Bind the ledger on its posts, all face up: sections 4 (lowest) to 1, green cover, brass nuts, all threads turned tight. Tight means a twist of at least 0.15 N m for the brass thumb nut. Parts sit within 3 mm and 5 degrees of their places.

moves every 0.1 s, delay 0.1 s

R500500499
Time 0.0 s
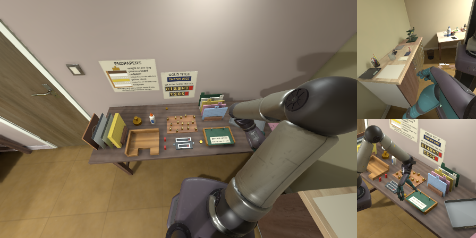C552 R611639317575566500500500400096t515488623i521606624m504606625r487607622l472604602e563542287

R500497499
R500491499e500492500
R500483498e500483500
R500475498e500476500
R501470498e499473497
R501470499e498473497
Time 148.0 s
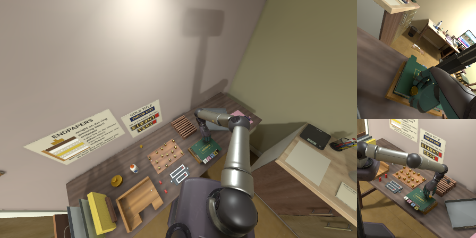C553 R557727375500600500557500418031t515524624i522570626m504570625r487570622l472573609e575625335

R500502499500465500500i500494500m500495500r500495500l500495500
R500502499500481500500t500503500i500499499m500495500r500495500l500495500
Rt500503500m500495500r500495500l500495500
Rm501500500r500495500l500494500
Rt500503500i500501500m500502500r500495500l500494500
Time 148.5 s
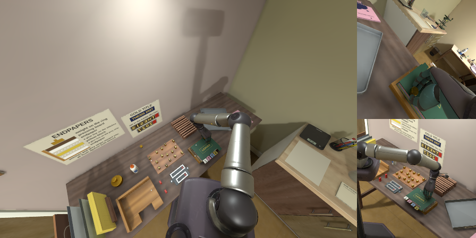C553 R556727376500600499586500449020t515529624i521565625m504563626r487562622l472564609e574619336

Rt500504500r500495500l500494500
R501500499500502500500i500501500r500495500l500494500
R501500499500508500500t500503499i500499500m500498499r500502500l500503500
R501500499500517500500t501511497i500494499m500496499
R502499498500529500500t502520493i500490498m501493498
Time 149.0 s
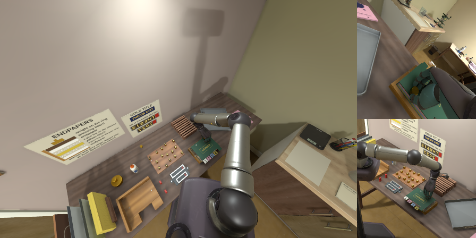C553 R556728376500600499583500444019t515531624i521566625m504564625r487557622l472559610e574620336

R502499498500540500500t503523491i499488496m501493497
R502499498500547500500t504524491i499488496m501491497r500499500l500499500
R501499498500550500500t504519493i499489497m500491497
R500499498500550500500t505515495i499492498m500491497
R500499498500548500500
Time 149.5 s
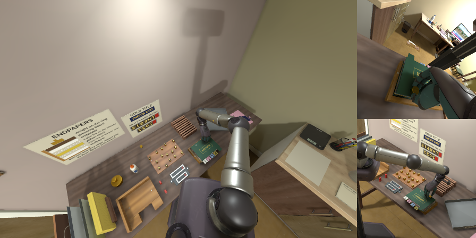C553 R557728375500600499531499405016t512533623i521564625m504565626r487559622l472561609e575627335

R500499498500538500500t507516495
R501499498500527500500t507519494i499491497m500491497
R500499499500514500500t508522492i499489496m500490496
Rt509523491
hold
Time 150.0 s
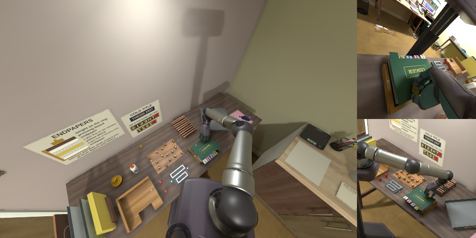C553 R557728375501600499485499401016t512533623i521563625m504564626r487559622l472561609e581632332

R500499499
hold
R500499499501502500500
R500499499501507500500
R500499498501513500500
R500499498500517500500t510522491m501490496
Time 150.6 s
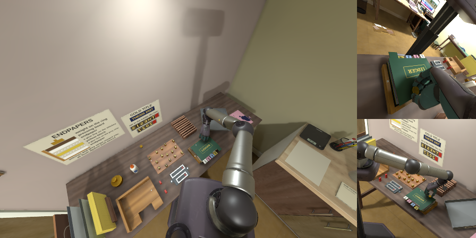C553 R557728375501600499482500402015t512534623i521564625m504564626r487559622l472561609e582632332

R500499498500519500500
R500499499500519500500
R500499499500519500500
R500499499500519500500
R500499499500518500500t511522492m500489496
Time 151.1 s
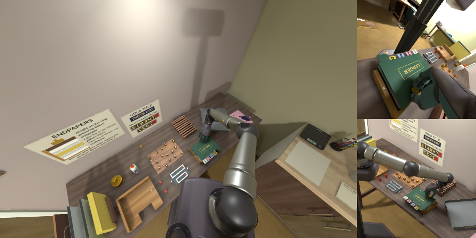C553 R557728375501600499456500410015t513534623i521564625m504564626r487559622l472561609e587632329

R500499499500513500500
hold
hold
hold
R500497499501499500500t509517494i499491498m500492497
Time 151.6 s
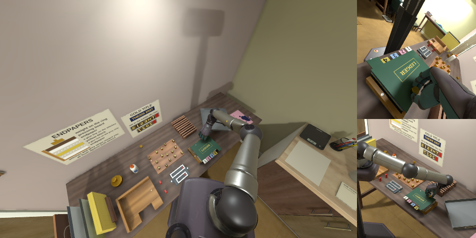C553 R557728375501600499442499419015t513533624i521564625m504564626r487559622l472561609e590633327

R500496499501497500500t503506498i500497499m500497499
Rt500499500i500501500m500501500r500501500l500501500
Rt500497500i500503500m500503500r500504500l500504500
Rt500495500i500505500m500505500r500506500l500506500
Rt501488500i499511500m500509499r500513500l500510500
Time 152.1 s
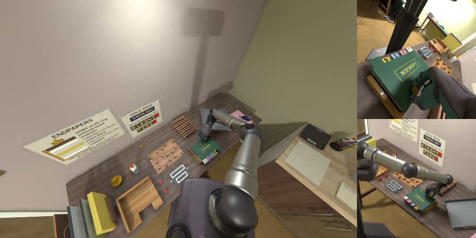C553 R557727375501600500444500417020t513531624i522566625m504566626r487560622l472562610e590632327

Rt502490500i499509500m500506499l501510500
Rt502493501i500503501m500503500r500508500l500509500
R500498499i500498500
R500495499
R499490498501498500500i500499500
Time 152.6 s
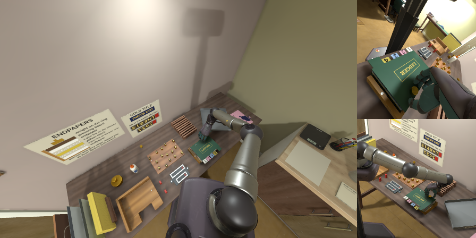C553 R557727375501600500444500417038t515520624i521574626m504573625r487573622l472575610e590632327

R495481497504494500500
R488474496509486501500
R477474495515475501500
R469479493521466501500
R464484492524461503500
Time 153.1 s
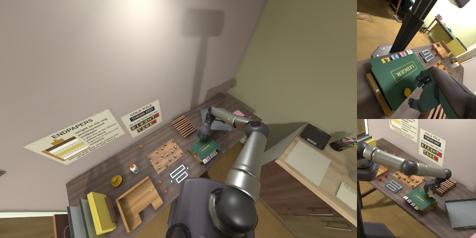C553 R553719375499600510458508410038t515520625i521573626m504573626r487573622l472576610e593623326

R463488492525459505500
R464490493525458507500
R464491493525458508500
R464492494525458510500
R464493494524458511500
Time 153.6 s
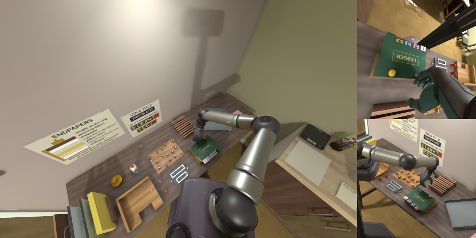C553 R535713373475588540515544412038t515520625i521573626m504573626r487573622l472576610e596611324

R463495495524459512500
R463497496524459511500
R459499497522458507500
R456501497521457502500
R452502497521457497500
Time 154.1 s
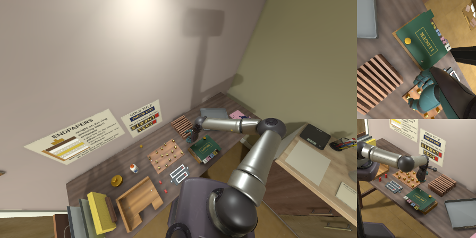C553 R516710371434565538550575458038t515520625i521573626m504573626r487573622l472576610e599612321

R451502497523458494500
R451501497526459493500
R451501497529461494500e470502518
R452501496532463495500e474512515
R452502495534465495500e480524512
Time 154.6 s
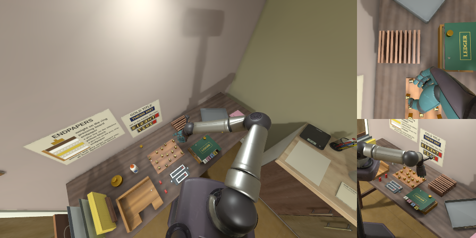C553 R494711369422561513562573527038t515520625i521573626m504573626r487573622l472576610e587611330

R453501495536467496500
R454501496537469496500
R455501496538470494500e482541506
R456503496537471489500e474533508
R458505495535472483500e459513513
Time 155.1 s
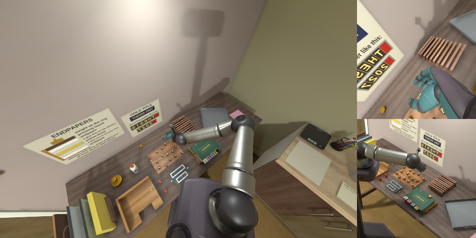C553 R472712367423563505535536587038t515520625i521573626m504573626r487573622l472576610e578624334

R459506496532473478500e447495516
R459506496529471475500
R460506496526470473500
R460506496523468472500
R460506496519466471500
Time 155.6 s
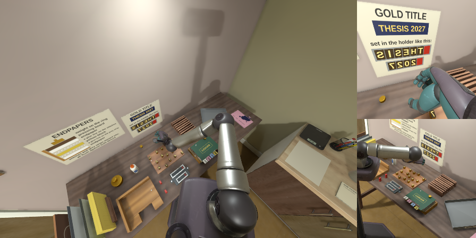C553 R454717365445583508491484598038t515520625i521573626m504573626r487573622l472576610e554623340

R459507496515463471500
R459507496510462472500
R458508496504462473500
R458508497500466476500
R458510497497475481500
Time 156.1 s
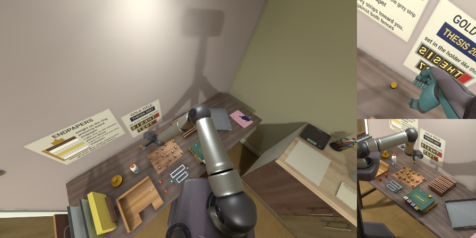C553 R437722364481598506432482571038t515520625i521573626m504573626r487573622l472576610e521606336

R461512496496484487500
R472512496497492493500
R484511497
R495508498
R499505498
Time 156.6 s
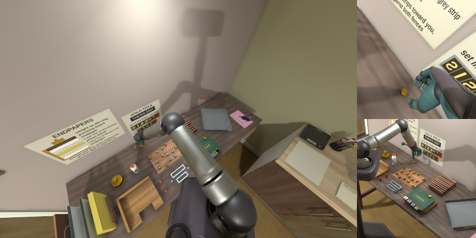C553 R423727363500600500414500551038t515520625i521573626m504573626r487573622l472576610e496606323

R501503499
R501503498
R501502499
R501501499
hold
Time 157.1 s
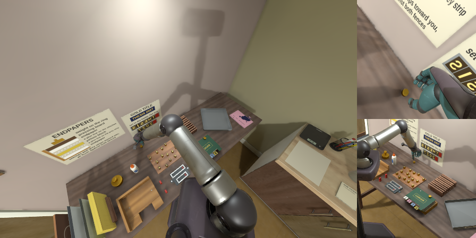C553 R422729363500600500414500551038t515520625i521573626m504573626r487573622l472576610e495608323

hold
hold
R499508497
R497517496
R496525496
R497526497
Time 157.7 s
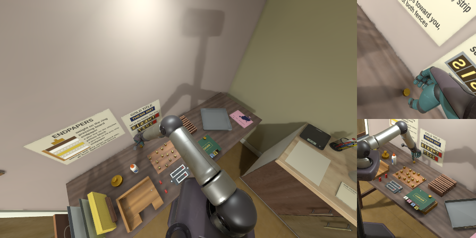C553 R421732362500600500414500551038t515520625i521573626m504573626r487573622l472576610e494611323

R499523498
R500519498
R500512499
R501508499
hold
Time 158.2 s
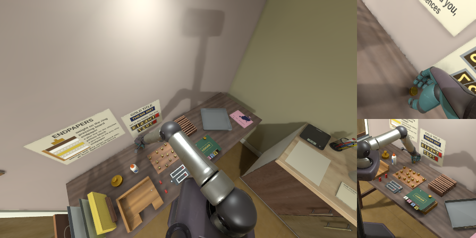C553 R421743362500600500414500551038t515520625i521573626m504573626r487573622l472576610e493621323

hold
hold
Rt500506500i500494500m500494500r500494500l500496500
hold
Rt500506500i500494500m500494500l500496500
Rt500505500i500494500m500494500r500494500l500495500
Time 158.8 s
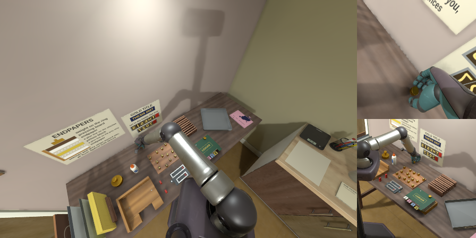C553 R421744362500600500414500551030t515524625i521569626m504569626r487569622l472573610e493622323

Rt500505500i500494500m500494500r500494500l500495500
Rt500505500i500494500m500494500r500494500l500494500
Rt500502500i500493500m500494500r500494500l500494500
Rt500503499i500497499m500499499r500494500l500490500
Rt501510497i499496498m500498498
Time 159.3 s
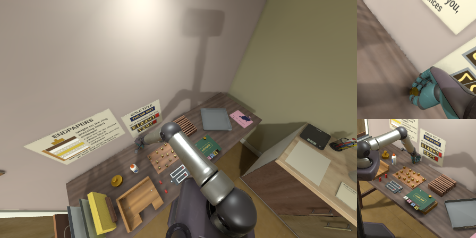C553 R420743362500600500414500551018t515528625i521562626m504561626r487561622l472565610e493622323

R501500498t501516495i499495497
Rt501517495i499492497m501496498
Rt501514496r500499500
hold
hold
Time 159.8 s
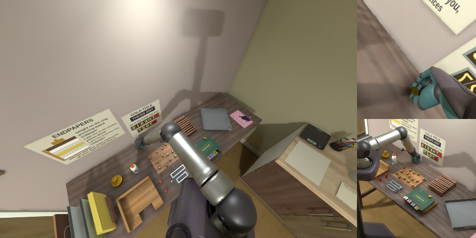C553 R421744362500600500414500551016t515531624i521562625m504562625r487556622l472557610e493622323

R501497499
R501493499
R502481500
R504469501502499501500
R511455503505496503500
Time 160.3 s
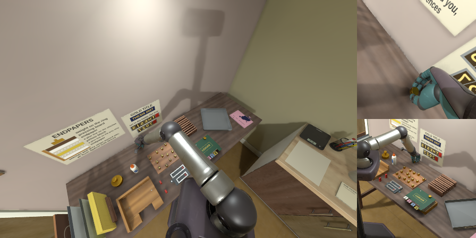C553 R421741362500600500414500551016t515531624i521562625m504562625r487556622l472557610e493620323

R520450505508492506500
R531458510514486509500
R539471515520481511500
R545481520527478512500
R548486523531477511500
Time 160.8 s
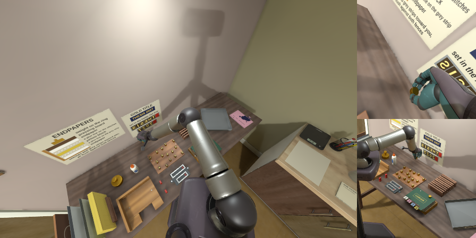C553 R430724366489598515408484536016t515531624i521562625m504562625r487556622l472557610e519611336

R552490523533477506500e608562501
R556493522533477499500e593553489
R563495519528476490500
R569496515521475482500
R573496508515476476500
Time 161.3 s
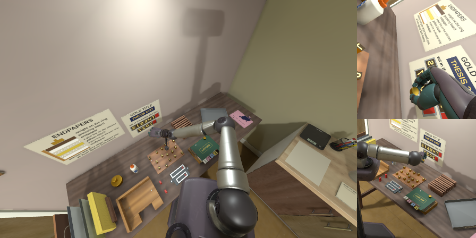C553 R453719377472581551404474489016t515531624i521562625m504562625r487556622l472557610e564632338

R576496501512477474500
R576495493506477473500
R575495488500477473500
R573495484490477474500
R571495481481478475500
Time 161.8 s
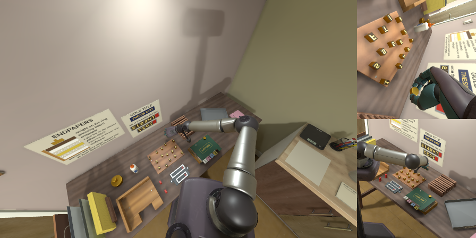C553 R486717379483581557413515452016t515531624i521562625m504562625r487556622l472557610e583620332

R571494478474477478500
R569493476470477482500
R566494474470478487500
R561495475472482491500e501508499
R552496477479487495500
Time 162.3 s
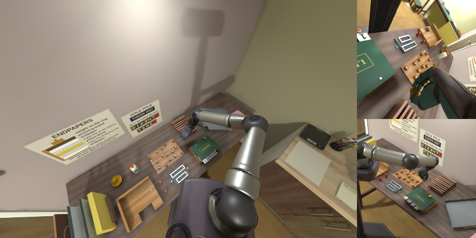C553 R519715368496598521443515419016t515531624i521562625m504562625r487556622l472557610e589617329

R542498481486493497500
R528501486
R515504491
R506504496
R501504498
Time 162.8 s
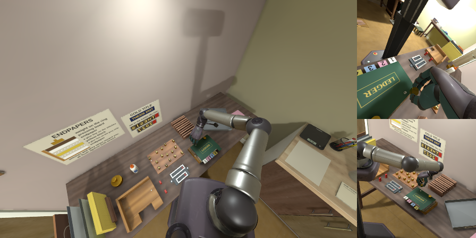C553 R536715361500600500453500411016t515531624i521562625m504562625r487556622l472557610e592618327

R500503499
R500503498
R500502499
R500501499
hold
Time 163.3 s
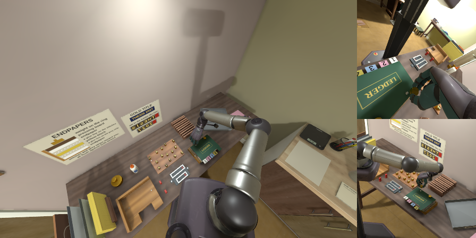C553 R537717360500600500453500412016t515531624i521562625m504562625r487556622l472557610e592619327

hold
hold
R500505497
R500510496
R500515496
R500517497
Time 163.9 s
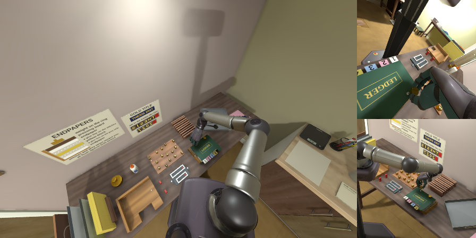C553 R537720360500600500453500412016t515531624i521562625m504562625r487556622l472557610e592621327

R500515498
R501512498
R501508499t500513496i500491497m500495498
R501506499
R501504499
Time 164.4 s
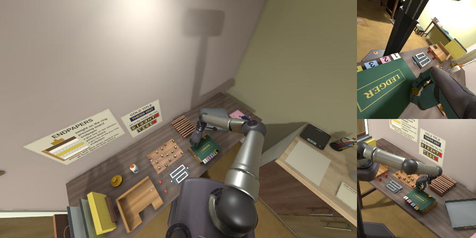C553 R537726359500600500453500412016t515531624i521562625m504562625r487556622l472557610e591624328

hold
hold
R500500500
R499500499
R499500498
hold
R500500499
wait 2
R500500499500509500500
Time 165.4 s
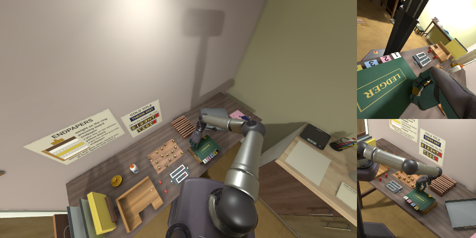C553 R537727359500600500453500412016t515530624i522562625m504562625r487556622l472557610e590625328

R500500498500521500500t501515496e517505489
R501500498500538500500
R500500498500552501500
R500500498500560501500
R500500498500563501500
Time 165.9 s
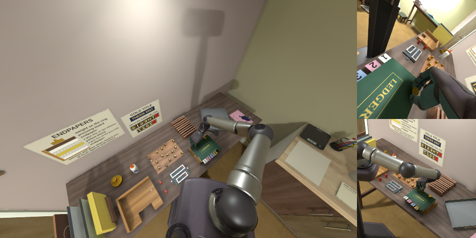C553 R537727359500600500423500437016t515531624i522561625m504562625r487556622l472557610e599625322

R500500499500563500500
R499500499500563500500
R499500499500563500500
R498500498500564501500
R498500499501563501500
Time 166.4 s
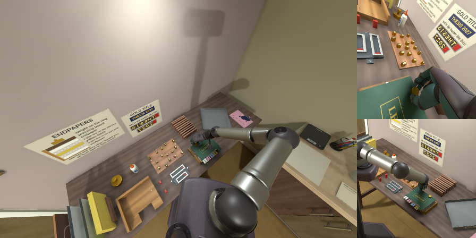C552 R536727359501600499405501530016t514531624i522561625m504562625r487556622l472557610e609613313

R499500500501563500500t503515496e439459540
R500500500501563499500
R501500500500563499500
R501500500500563499500e449502528
R501500499500563498500
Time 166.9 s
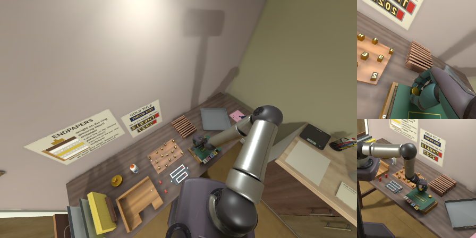C553 R536727359498600500473500596016t514530624i522561625m504562625r487556622l472557610e586597327

R501500499499563498500e462516520
R501500499499563499500
R500500499499563500500e479525512
R500500498499563499500
R499500498499563500500
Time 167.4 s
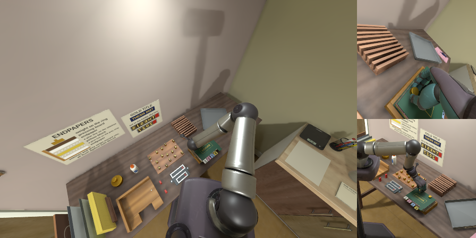C553 R537727360499600501566500575016t515530624i522561625m504561625r487556622l472557610e571603335

R500500498499563500500e493529506
R500500498499562500500
R500500498499562500500
R500500498499562500500
R501500498500563500500i499490497
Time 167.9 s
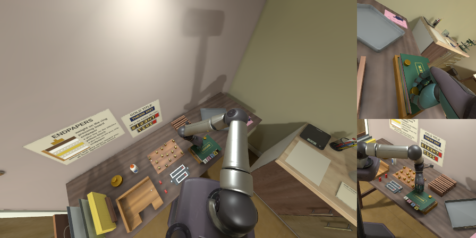C553 R537727360500600500599500486016t516531624i522562625m504562625r487556622l472557610e568615337

R501500498500563501500
R501500498500562501500e522525492
R501500498500562501500
R501500498500560500500t501511497i499493498m500496499
R501499498500548500500t500504499i500498500m500499500
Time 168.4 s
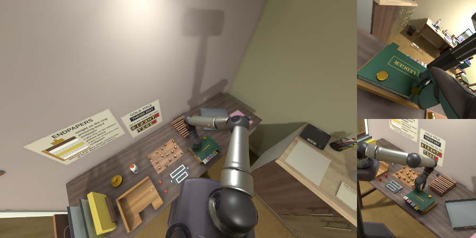C553 R537727359500600500542500409016t516531624i522562625m504562625r487556622l472557610e576626335

R501498498500533500500t500499500i500501500m500501500r500501500l500501500
R501498498500518501500t500497500i500503500m500503500r500504500l500504500
Rt500496500i500505500m500505500r500506500l500506500
R500499499t500494500i500508500m500507500r500511500l499513500
R500499499500500500500i500505500r500510500l499512500
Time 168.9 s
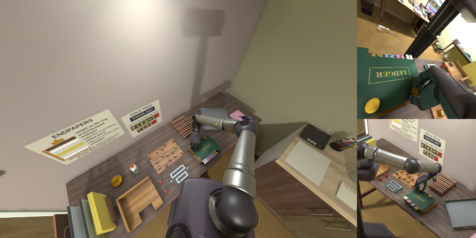C553 R537727359500600500493500400023t515527625i522565626m504565625r487559622l472561610e584629331

Rt500498500m500503500r500509500l501509500
Ri499500500
R501499499500497500500
R500498500500490500500
R500497500500479500500
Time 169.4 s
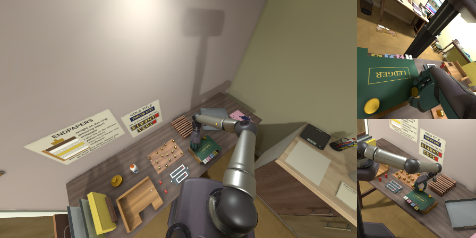C553 R537727359500600500494500400031t515524625i521570626m504570625r487570622l473573610e584629331

R500497500501461500500
R500498500501447500500
R499499499500438500500
R499499500500436500500
R499499499500436499500
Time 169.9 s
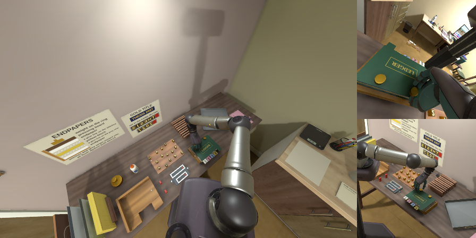C553 R537726360499600500553501415031t515524625i521570626m504570625r487571622l473573610e575624335

R500499499500436499500
R500500499500436499500
R500499499500436500500e498475499
R500499499500437500500
R500499498501437500500
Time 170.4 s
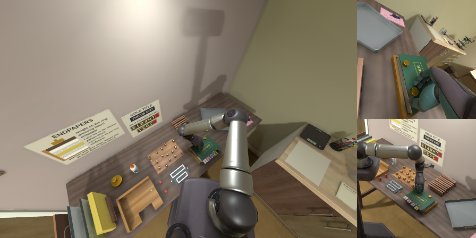C553 R536726360500600500600500501031t515524625i521570626m504570625r487571622l473573610e568613337

R500499498501436500500
R499499498500436500500e514474491
R499499498500436500500
R500499498500437501500
R500499498501437501500e533482482
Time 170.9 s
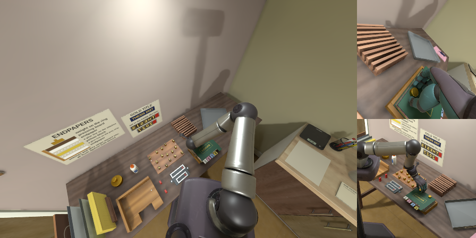C553 R536726360501600500552500585031t515524625i521570626m504570625r487571622l473573610e573601334

R501499498501437501500
R501499498501436501500
R502499498500436501500e553505470
R502499498500436501500
R503499499501436500500
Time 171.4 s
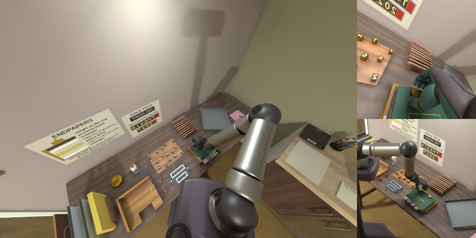C553 R535726359500600500455500590031t515524625i521570626m504570625r487571622l473573610e589596325

R505499501501436500500e562559458
R507499503501437500500e542565470
R506499503500437501500
R504499503500437501500
R502499502500437501500
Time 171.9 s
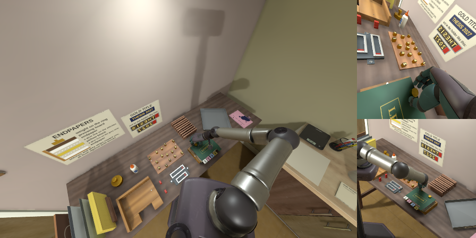C552 R536727359501600500400501509031t515524625i521570626m504570625r487571622l473573610e610618312

R500499502500441501500t500506500i500494500m500495500r500494500l500496500
R499501501499454501500
R499503501499469501500t500506500i500494500m500495500r500494500
R499503501499484500500t500505500i500494500m500494500r500494500l500495499
R499501500500494500500t499500500i500494500m500495500r500494500l500495499
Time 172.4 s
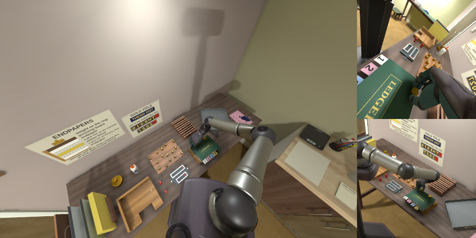C553 R537728359500600500425500433021t515529625i521564626m504565625r487565622l473569610e599627321

Ri500499500m500494500r500494500l500495500
R500500500t499506498i500497498m500499499r500495500l500492500
Rt500513497i500494498m500499499
R500500500500504500500t501518495i500491497m501498498
R500500500500512500500t501516495m501496498
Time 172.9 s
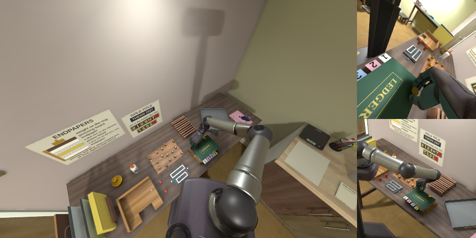C553 R537728359500600500429500429018t516530625i521562625m504562626r487557622l472560609e597628323

R499500499500524500500t500516495i499490497
R499500499500541500500m500495498
R499500499500554500500
R499500499500562500500t501516495
R499500499501564500500
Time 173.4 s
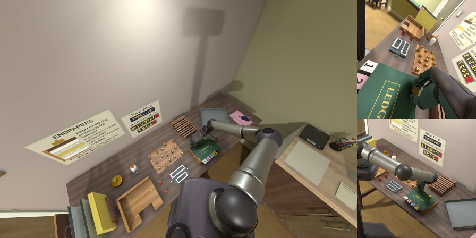C553 R536729359501600500405500468016t515531624i521562626m504562625r487556622l473558609e606625316

R498500499501564501500
R497500499501564501500
R497500500500564501500
R498499501500564500500e433453544
R499499501501564500500t505517495
